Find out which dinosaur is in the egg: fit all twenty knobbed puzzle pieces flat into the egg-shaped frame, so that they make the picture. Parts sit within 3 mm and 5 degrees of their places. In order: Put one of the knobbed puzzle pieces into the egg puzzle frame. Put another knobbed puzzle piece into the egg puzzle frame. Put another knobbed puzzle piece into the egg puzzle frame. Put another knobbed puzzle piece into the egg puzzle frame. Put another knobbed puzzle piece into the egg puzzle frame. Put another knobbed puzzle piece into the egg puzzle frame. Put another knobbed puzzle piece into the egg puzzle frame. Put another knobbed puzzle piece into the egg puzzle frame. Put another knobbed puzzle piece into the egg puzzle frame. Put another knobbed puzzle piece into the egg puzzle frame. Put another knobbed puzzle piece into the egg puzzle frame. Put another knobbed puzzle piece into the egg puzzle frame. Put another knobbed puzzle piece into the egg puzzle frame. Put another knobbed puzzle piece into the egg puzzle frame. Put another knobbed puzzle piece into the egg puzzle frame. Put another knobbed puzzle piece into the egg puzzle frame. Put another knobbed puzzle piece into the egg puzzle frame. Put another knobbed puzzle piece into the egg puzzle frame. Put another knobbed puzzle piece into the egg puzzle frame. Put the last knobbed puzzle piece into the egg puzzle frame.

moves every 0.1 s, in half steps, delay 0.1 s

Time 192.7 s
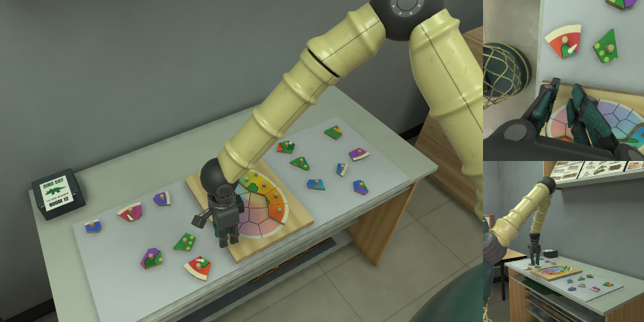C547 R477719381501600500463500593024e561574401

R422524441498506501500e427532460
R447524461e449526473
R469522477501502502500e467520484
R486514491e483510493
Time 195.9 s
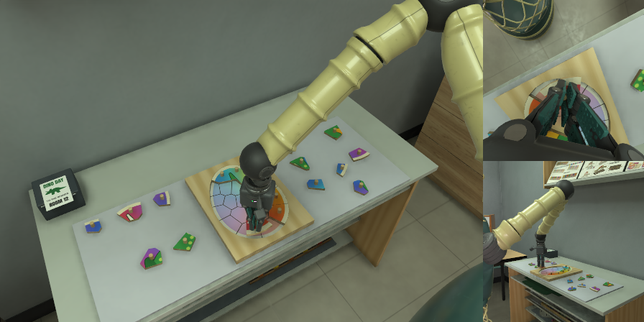C547 R503717395499600500402499518006e589582424

R534520521500474497500
R515520508500488497500
R504518502
R500512500
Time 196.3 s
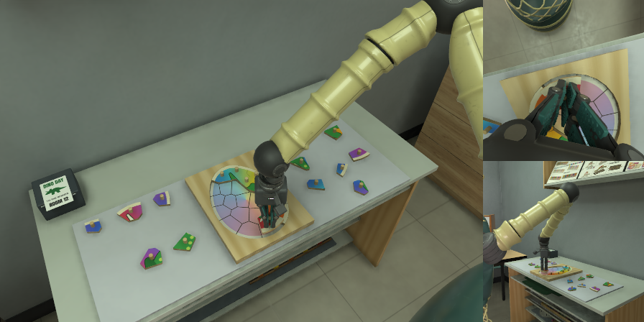C547 R509721400500600500400500501006e597586430

R500506500
hold
R497500500
hold
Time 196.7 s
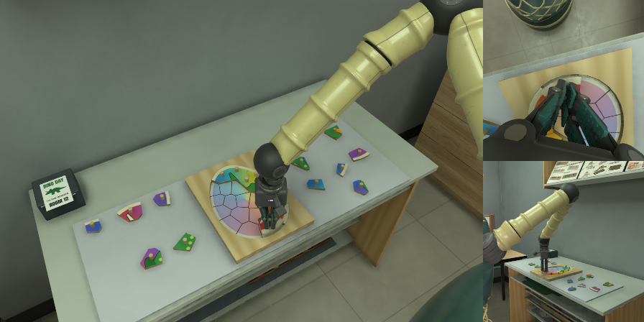C547 R509723400501600500400501501006e596587430

R499500498
hold
R500508500501502502500
R500514500501504502500
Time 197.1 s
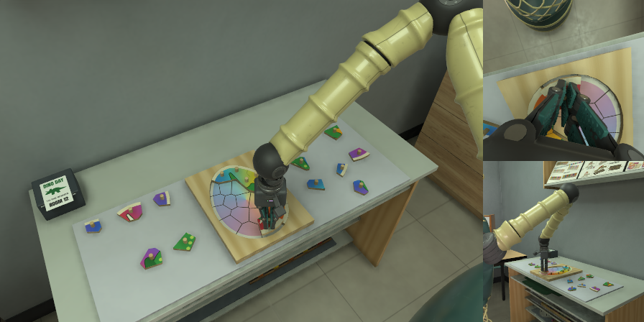C547 R509723400500600500400500501005e595587430

R500518500500504500500
R502518499
R506514498e501512507
R509510498e505508506
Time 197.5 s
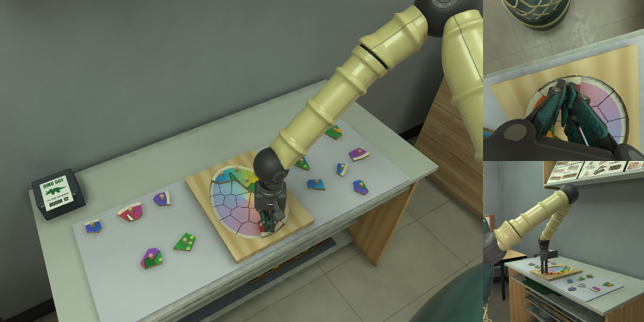C547 R509727400500600500400500504005e593588430

R507504499
hold
hold
R502502499500500500509
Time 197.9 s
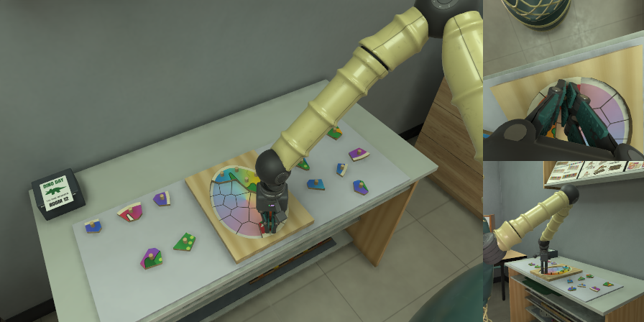C547 R510728400500600500400500504005e594589430

hold
hold
hold
R500488500
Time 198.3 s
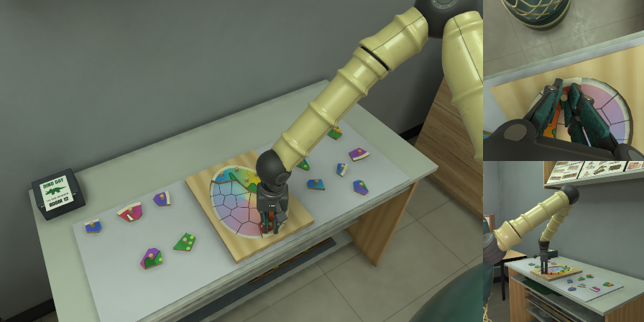C547 R510728400500600500400500504015e594589430

R499470498
R493460498500502500500
R482464500500508500500
R461474507500518500509
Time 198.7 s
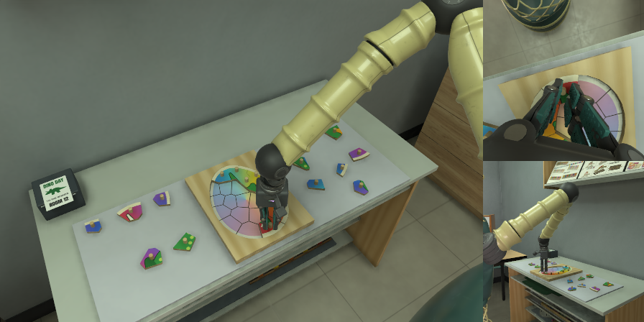C547 R509722399500600500400500505015e596586429

R437484510500530500500e458500489
R414490514500542500500e436506485
R394492519500552500500e417508475
R380494521500558500500e404512467
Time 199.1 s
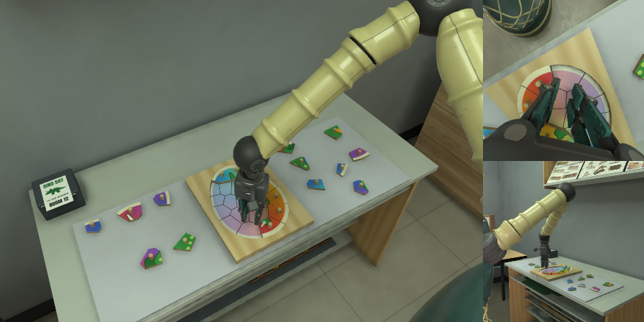C547 R494718402500600500405500531024e588586426

R377494521500560500500e404516464
R377496521501558502500e406518463
R380496521501558502500e407522462
R377498518501558502500e408528459
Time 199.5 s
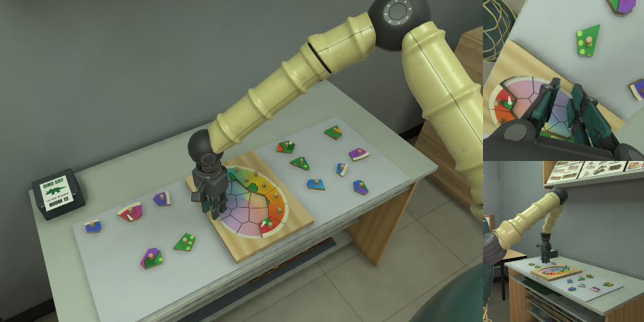C547 R468717406501600499427501568024e567589419

R376500519503558503500e408536456
R377500521503560503500e409542455
R380500521501560502500e411550453
R380508521501558502500e408560450
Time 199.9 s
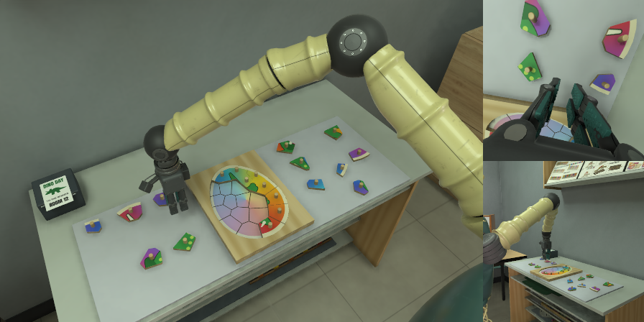C547 R441717410501600499464501593024e547597409

R378520522504558502500e406576447
R387524520504554502500
R403524517503548503500
R426522512503536503500
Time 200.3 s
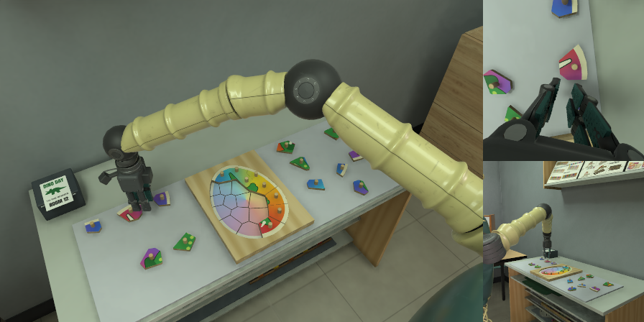C547 R416721414501600499505501600024e527614398

R451522508501522502500
R476520506501512502500
hold
R500500503
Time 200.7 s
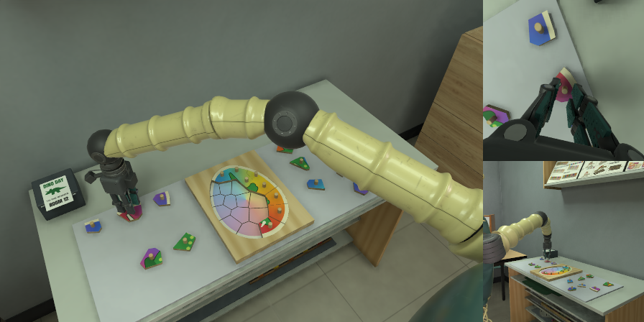C547 R407725415501600499521501598024e518627392

R501498502501500502500
hold
hold
R501498502
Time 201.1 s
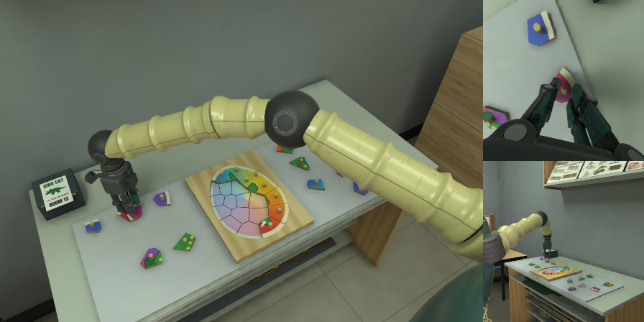C547 R407725415500600500521500598024e518627392

hold
R501498502
hold
hold
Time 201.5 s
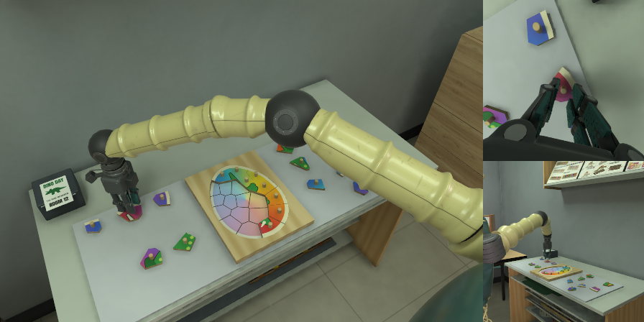C547 R407725416500600500521500598024e518627392

R500500500
hold
R500502500
R500510500
R499520498500500500496
R497524497
